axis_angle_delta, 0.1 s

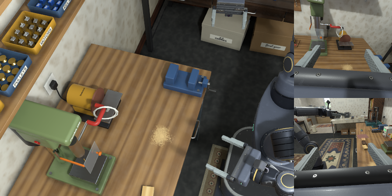R 395 -151 413, -15 99 -7, 99 15 -1, 110. L 306 404 420, 95 -24 -19, -23 -97 8, 99. Camera 312 826 1444, 24 -46 -86, -94 -33 -8

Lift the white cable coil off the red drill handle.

right position: 0.0 0.0 0.1; rotation: -0.85 -0.48 -0.19 0.1
left position: 2.6 -1.1 -1.2; rotation: 0.26 0.27 0.92 9.7; gripper: 9.4
